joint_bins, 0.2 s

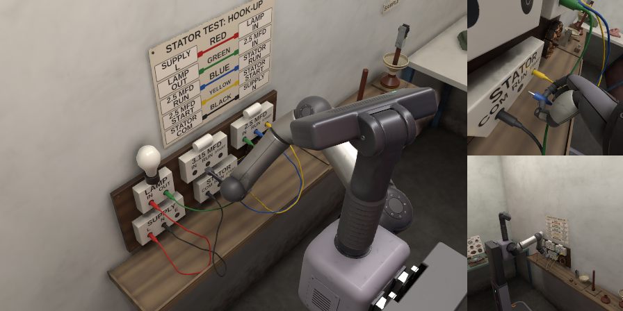R joints 114 18 35 104 72 67 12, 530 -137 92, 50 12 -86, -2 -99 -15, 1, tips 14 29 90, 16 47 91, 5 38 52, -9 37 47. Torso joints 823. Base. Camera -167 515 1181, 52 -50 -70, -70 -71 -1

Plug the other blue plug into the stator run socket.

128 128 128 127 129 127 126 0 127 122 132 127 133 132 128 128 128 128 128 128 128 128 128 128
